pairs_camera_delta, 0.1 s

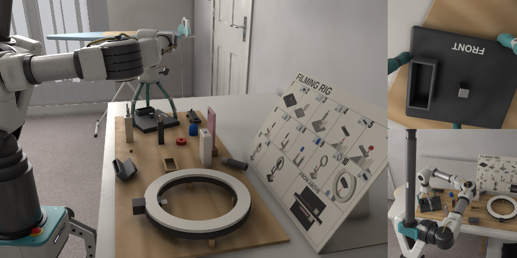R -167 -42 1267, -2 92 38, 25 37 -89, 157, tips 0 -77 201, 91 28 198, -68 49 202. Base. Camera 476, 0 -92 -39

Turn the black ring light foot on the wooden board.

position x=+6 y=+0 z=-1 rotation rx=-0.1 ry=+30.6 rz=+12.4 grip=-15 thumb thumb_x=+2 thumb_y=+31 thumb_z=+3 index index_x=-85 index_y=+5 index_z=+3 middle middle_x=+49 middle_y=-49 middle_z=+0 | base forward=+0 left=+0 turn_left=+0.0
